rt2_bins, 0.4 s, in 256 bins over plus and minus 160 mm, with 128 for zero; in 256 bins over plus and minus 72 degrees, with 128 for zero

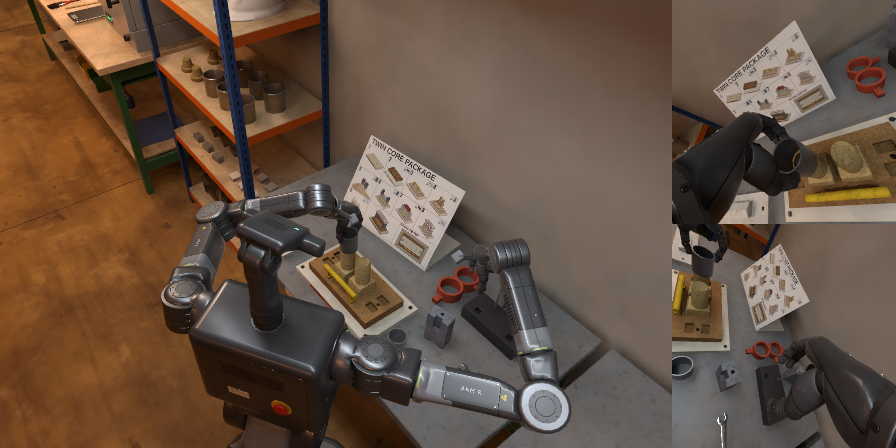R 374 -390 1165, 0 0 -100, 95 31 -1, 56, tips 15 11 125, 24 82 126, 7 82 126, -10 41 66, -21 39 59. L 501 -2 1078, 0 -1 -100, -95 32 -1, 48, tips 15 -14 124, 24 -78 125, 6 -76 125, -10 -42 56, -22 -42 51. Base. Camera -564 -357 2185, 68 25 -69, 34 -94 0

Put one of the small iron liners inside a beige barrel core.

0 128 128 128 128 128 128 104 128 128 128 128 128 128 128 128 128 128 128 128 128 128 128 128 128 120 128 128 128 167 128 128 128 128 128 128 128 128 128 128 128 128 128 128 128 128 128 128
